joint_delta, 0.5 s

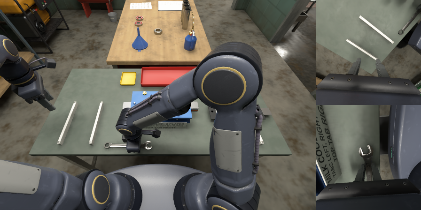R joints -49 45 9 114 -26 42 -11, 256 91 832, 0 0 -100, -100 -1 0, 19. L joints 14 1 -7 96 -19 75 -77, 358 410 1017, 0 0 -100, -87 -50 0, 45. Torso joints 450. Base. Head 0 55. Camera 44 2 1453, 57 0 -82, 0 -100 0

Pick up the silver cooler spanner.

R508434531473535593472481 B500500500
